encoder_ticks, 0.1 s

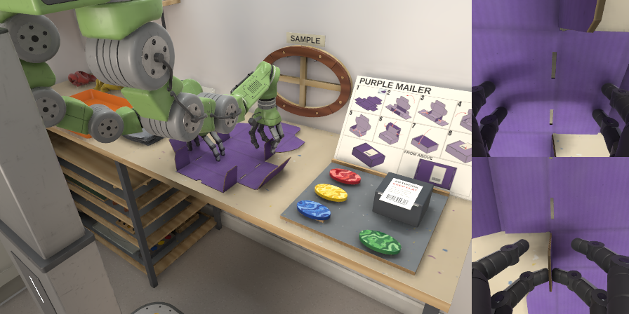R joints -10 28 28 40 40 -118 -39, 616 -104 60, 0 0 -100, 2 100 0, 49, tips 19 -32 146, 18 33 147, -18 7 139, -18 -7 139. L joints -12 -10 51 57 33 -108 -44, 524 113 17, 16 1 -99, 1 100 1, 125, tips 19 68 146, 18 -73 144, -18 -64 148, -18 64 148. Torso joints 761. Base. Camera -288 -741 682, 65 56 -51, 63 -78 -7
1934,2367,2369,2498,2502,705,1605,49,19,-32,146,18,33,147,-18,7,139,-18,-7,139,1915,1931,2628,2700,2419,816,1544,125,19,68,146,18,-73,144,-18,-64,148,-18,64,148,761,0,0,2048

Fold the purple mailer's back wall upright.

1930,2323,2414,2523,2524,665,1631,49,19,-32,146,18,33,147,-18,-7,132,-18,6,132,1928,1926,2600,2703,2414,863,1503,111,18,65,147,18,-65,147,-18,-65,147,-18,65,147,760,0,0,2048
